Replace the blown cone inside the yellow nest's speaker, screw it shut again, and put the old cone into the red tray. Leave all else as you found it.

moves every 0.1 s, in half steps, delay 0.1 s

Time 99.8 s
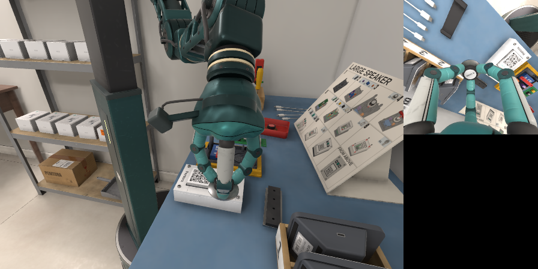C529 R507553311500600500512500599028t500477652i518511652m481511652e486508390

R500458500e500458500
R500462500e500460500
R500474500e499462502
R500488500
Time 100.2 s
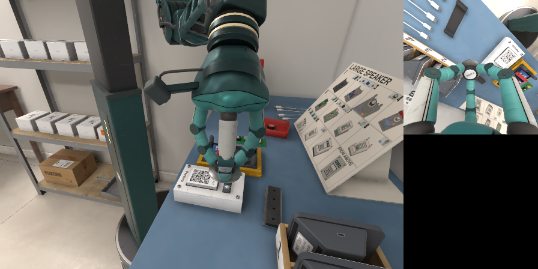C529 R507545312500600500512500599028t500477652i518511652m481511652e486499390

hold
R499500502
hold
hold
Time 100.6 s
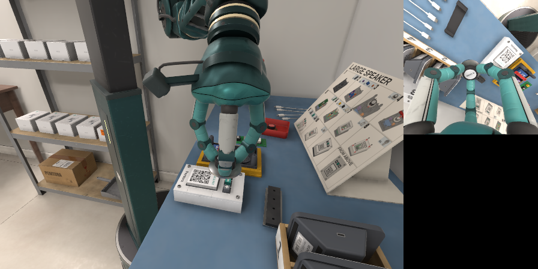C529 R507543312500600500512500599028t500477652i518511652m481511652e486497390

R509512530500508500500
R520526562500516500500
R530538585502522501500t500508497i491494496m510494495
R534540596502526501500t500509496i489493495m511493494
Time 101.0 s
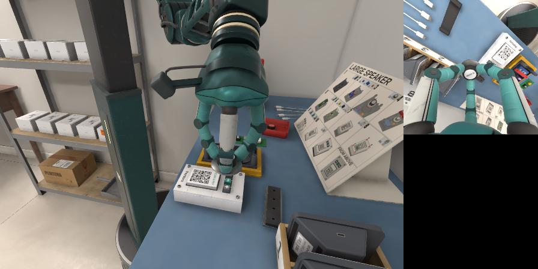C529 R509546318500600500518500598028t500477652i518511652m481511652e487502395

R535544601502526501500t500507497i491494496m510494495
R533546600502526501500t500508497i489493495m511493495
R532544599502526501500t500509496i488492494m512492494
R532544599502526501500t500510496i487492494m513492494
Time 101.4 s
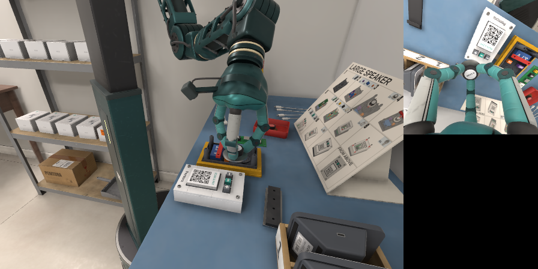C529 R516556338500600500536500593027t500478652i518511652m481511652e489513410

R533544600500526500500i487492494m513492493
R532544602500526500500i487492494m513492493
R531544603500526500500m513492493
R530544600500526500500
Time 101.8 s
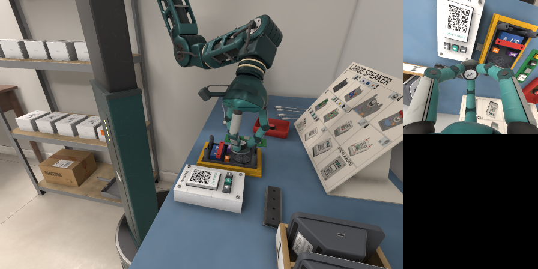C529 R523565360500600500553500585027t500478652i518511653m481511652e490520423

R528544591503522500500t500509496i488492494m512493494
R525544575503518500500t500510496i487492494m513492494
R516546548501512498500
R505548522500506500500t500508497i489493495m511493495
